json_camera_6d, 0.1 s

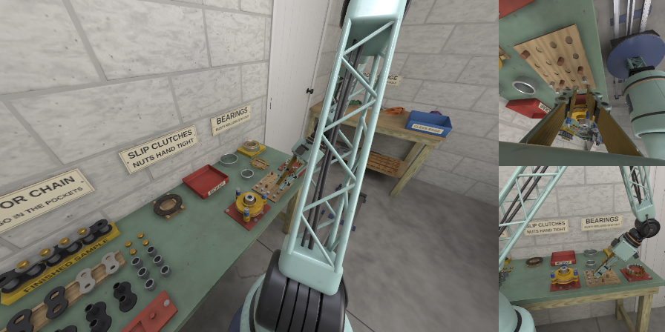R 164 88 856, -58 78 26, 44 56 -70, 25. Base. Camera 670, 0 -79 -61
{"arm": {"position": [0.164, 0.088, 0.856], "rotation": [0.689, 0.294, 0.662, 0.439, 0.558, -0.704], "gripper": 0.025}, "base": [0.000, 0.000, 0.000]}

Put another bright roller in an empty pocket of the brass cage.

{"arm": {"position": [0.160, 0.101, 0.859], "rotation": [0.683, 0.293, 0.669, 0.460, 0.539, -0.706], "gripper": 0.025}, "base": [0.000, 0.000, 0.000]}
